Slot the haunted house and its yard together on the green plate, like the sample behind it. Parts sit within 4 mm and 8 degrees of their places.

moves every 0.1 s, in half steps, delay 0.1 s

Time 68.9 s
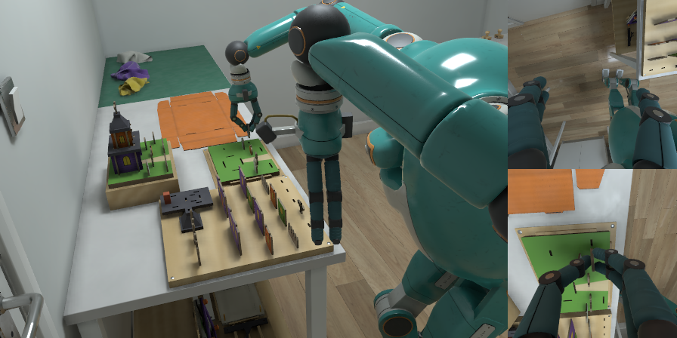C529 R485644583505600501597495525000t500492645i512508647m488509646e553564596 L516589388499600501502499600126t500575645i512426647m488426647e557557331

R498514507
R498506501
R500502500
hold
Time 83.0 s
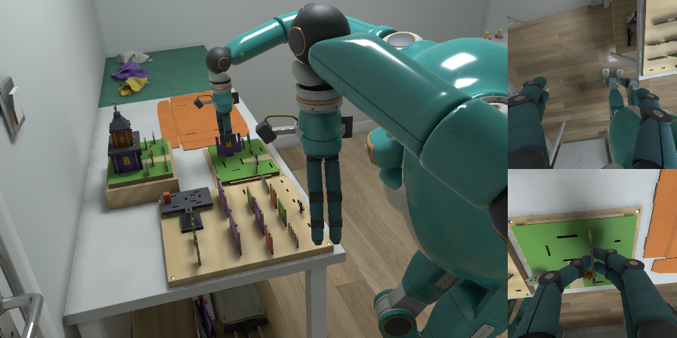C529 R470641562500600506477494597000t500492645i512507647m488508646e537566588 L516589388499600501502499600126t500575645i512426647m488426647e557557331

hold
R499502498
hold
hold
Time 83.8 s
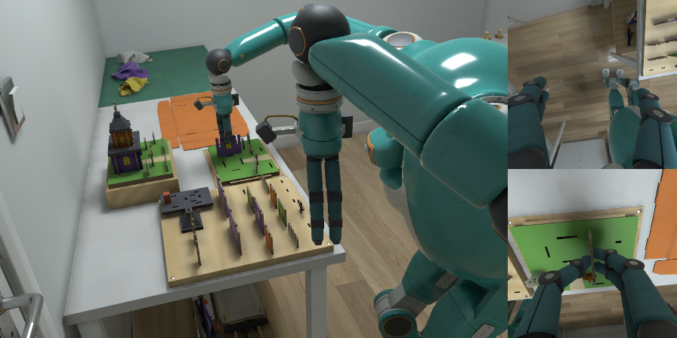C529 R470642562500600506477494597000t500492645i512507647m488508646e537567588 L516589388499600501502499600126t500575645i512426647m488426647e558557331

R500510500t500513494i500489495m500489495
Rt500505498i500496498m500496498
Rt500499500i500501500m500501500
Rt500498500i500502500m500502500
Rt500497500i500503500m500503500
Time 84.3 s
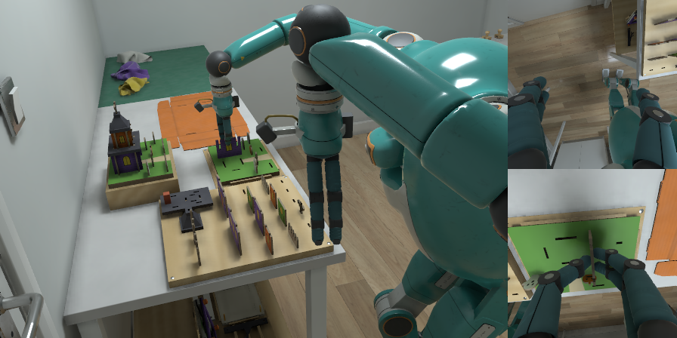C529 R470644562500600506477494597001t500491645i512508647m488509647e537567588 L516589388499600501502499600126t500575645i512426647m488426647e558557331

Rt500496500i500504500m500504500
Rt500494500i500506500m500505500
Rt500496500i500504500
Rm500502500
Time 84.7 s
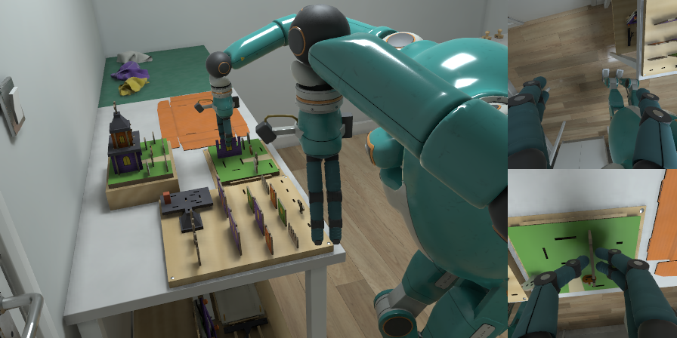C529 R470644562500600506477494597012t500485645i512514647m488514647e537567588 L516589388499600501502499600126t500575645i512426647m488426647e557557331

hold
hold
hold
hold
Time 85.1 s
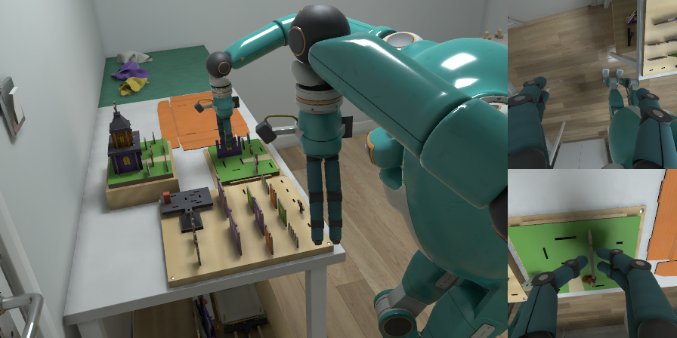C529 R470644562500600506477494597013t500484645i512514647m488514647e537567588 L516589388499600501502499600126t500575645i512426647m488426647e557557331

R500488500
R499474498
R501462494500502500500
R503456487499506498500
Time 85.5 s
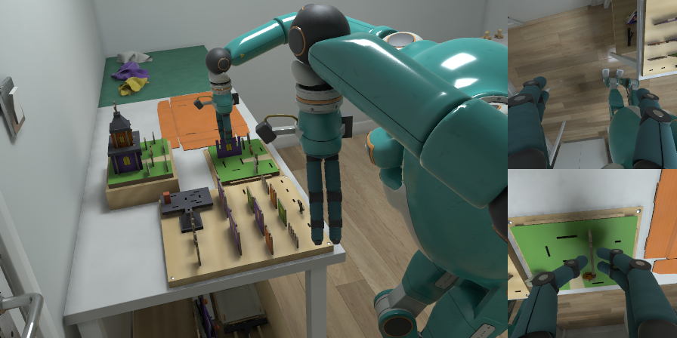C529 R470640562500600506477494597013t500484645i512514647m488514647e537567588 L516589388499600501502499600126t500575645i512426647m488426647e557557331

R506456467499516498500
R511464447500524500500
R516472431500532500500
R518478427499536498500e485482484
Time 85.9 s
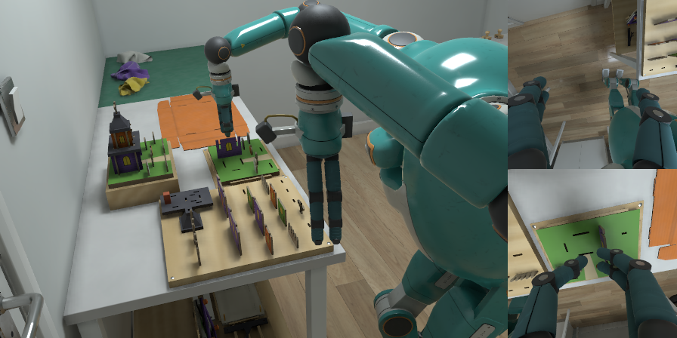C529 R471632554501600506490494599013t500484645i512514647m488514647e537564587 L516589388499600501502499600126t500575645i512426647m488426647e557557331

R518482424497536500500
R518486424498536501500
R518490424498536501500
R518492427499536498500
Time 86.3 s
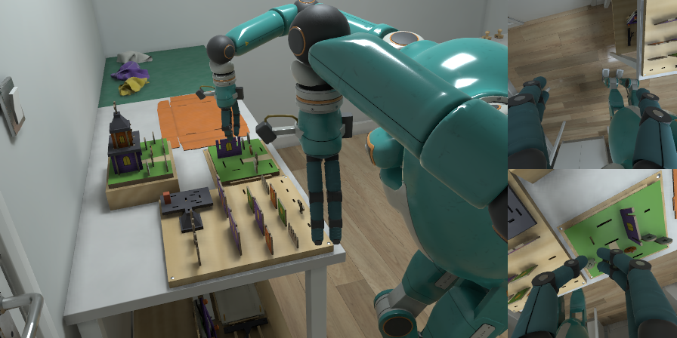C529 R475628537501600505517495598013t500484645i512514647m488514647e533561583 L516589388499600501502499600126t500575645i512426647m488426647e557557331

R518494424499536498500
R518494424498536501500
R518496424498538501500
R520498425498538501500
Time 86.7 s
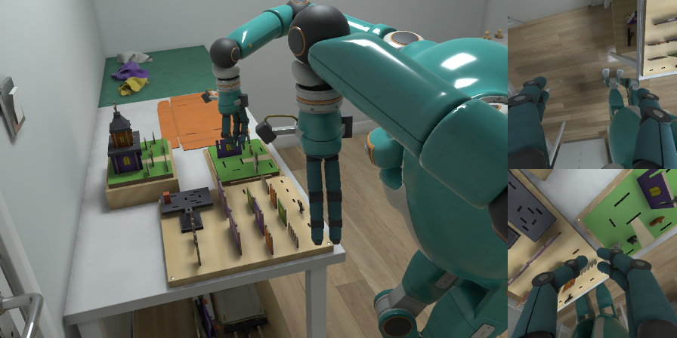C529 R480627519502600504546496589013t500484645i512514647m488514647e525560576 L516589388499600501502499600126t500575645i512426647m488426647e557557331

R518498424498536501500e470488460
R518500424497536500500
R518502424497538500500
R520506425498538501500
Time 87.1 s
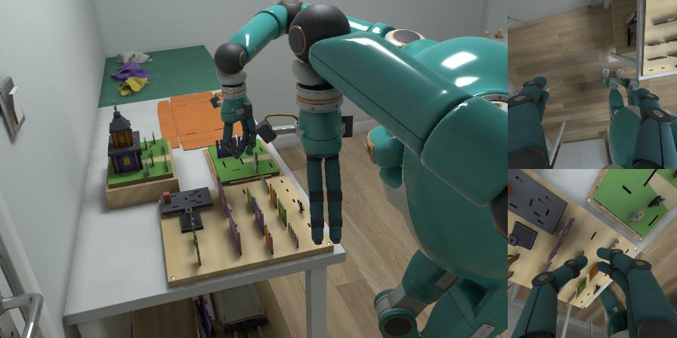C529 R483627505502600502566497575013t500484645i512514647m488514647e520558570 L516589388499600501502499600126t500575645i512426647m488426647e558557331

R518504427498536501500
R520506425498536501500
R518508424498536501500
R518512427498536501500
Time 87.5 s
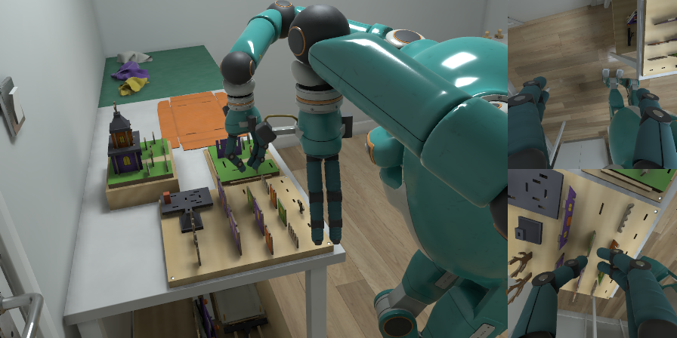C529 R488628489500600501583499555013t500484645i512514647m488514647e514558559 L516589388499600501502499600126t500575645i512426647m488426647e558557331

R518516429498536501500e476496442
R516520433500532500500
R513522446500526500500
R510524458498520501500
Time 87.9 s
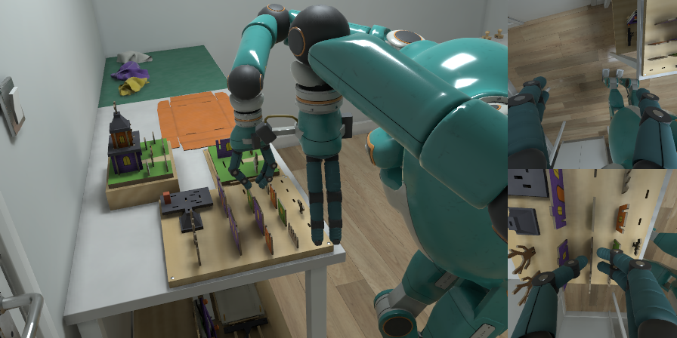C529 R491632474500600501594500533013t500484645i512514647m488514647e508558547 L516589388499600501502499600126t500575645i512426647m488426647e557557331

R507522477498512501500
R502518490500506500500
R502510496
hold
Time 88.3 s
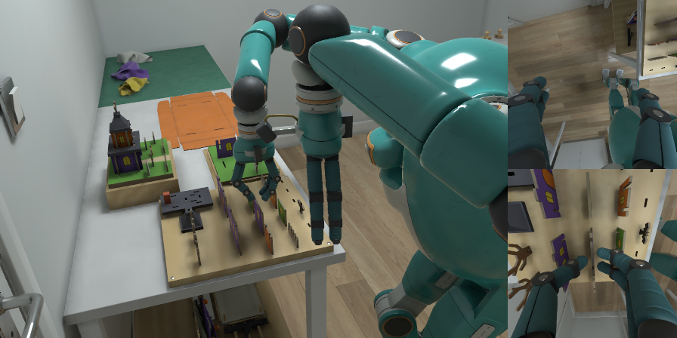C529 R492636469499600501597500525013t500484645i512514647m488514647e506560541 L516589388499600501502499600126t500575645i512426647m488426647e557557331

R500500500
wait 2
R497508500
R497518500
R500528500
